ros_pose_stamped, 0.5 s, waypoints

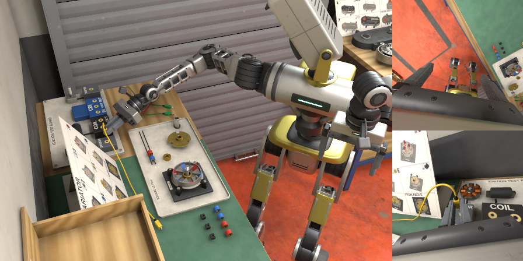R 293 -659 95, 86 -36 -37, -39 -92 0, 12. L 373 153 387, 0 0 -100, 0 -100 0, 110. Base. Camera 1165 158 1096, -67 -35 -66, -46 89 0
right_pose: {position: {x: 0.2932, y: -0.6592, z: 0.0954}, orientation: {x: 0.811, y: -0.166, z: 0.550, w: 0.110}}
right_gripper: {position: 0.0118}
left_pose: {position: {x: 0.3733, y: 0.1530, z: 0.3868}, orientation: {x: 1.000, y: 0.001, z: 0.000, w: 0.000}}
left_gripper: {position: 0.1100}
base: {forward: 0.0000, left: 0.0000, turn_left: 0.000}

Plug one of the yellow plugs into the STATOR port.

right_pose: {position: {x: 0.2895, y: -0.6687, z: 0.0875}, orientation: {x: 0.808, y: -0.177, z: 0.549, w: 0.118}}
right_gripper: {position: 0.0000}
left_pose: {position: {x: 0.3732, y: 0.1533, z: 0.3868}, orientation: {x: 1.000, y: 0.001, z: 0.000, w: 0.000}}
